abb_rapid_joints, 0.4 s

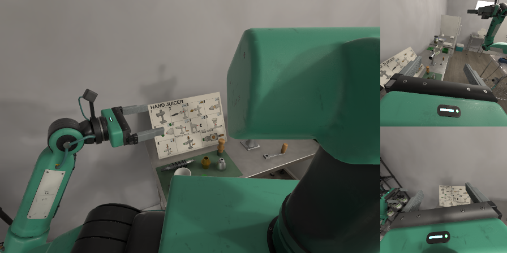R joints 61 48 -14 134 -105 66 28, 496 -167 617, 67 73 -10, 73 -68 -5, 110. L joints 3 50 33 143 -76 60 -14, 408 260 476, 57 -81 -13, -82 -56 -7, 110. Torso joints 765. Base. Camera -46 117 796, 80 6 -60, 6 -100 -1
T_ROB_R: MoveAbsJ [60.9,47.5,-13.5,133.7,-105.2,66.0,28.2], vmax, fine, tool0;
T_ROB_R: g_MoveTo 110.0;
T_ROB_L: MoveAbsJ [2.8,50.3,32.6,142.9,-75.5,60.5,-14.4], vmax, fine, tool0;
T_ROB_L: g_MoveTo 110.0;
Set_torso [765.3];
Set_base [0.0,0.0,0.0];

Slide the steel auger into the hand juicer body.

T_ROB_R: MoveAbsJ [60.3,47.7,-13.2,133.2,-104.8,65.6,27.4], vmax, fine, tool0;
T_ROB_L: MoveAbsJ [3.3,50.7,31.6,142.8,-76.1,60.0,-14.0], vmax, fine, tool0;
Set_base [18.7,-26.3,2.2];
